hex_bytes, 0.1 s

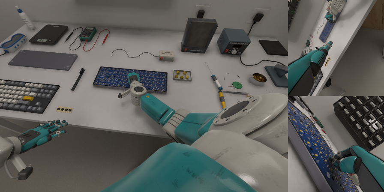R -64 456 404, -13 81 57, -19 -59 79, 0, tips 11 36 78, 18 34 83, 4 36 82, -6 27 40, -14 27 36. L -258 364 79, -3 99 -11, -26 -12 -96, 19, tips 37 -68 49, 18 -94 64, 3 -101 68, -11 -95 64, -26 -82 55. Head -38 56. Camera 477, 0 83 56, 100 0 0

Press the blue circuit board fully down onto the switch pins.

80185C7B480C805800FFF8008008008008008008008008008008008008008008007F27EE806800800800B29800800800800800800800806813800800800800800800800800
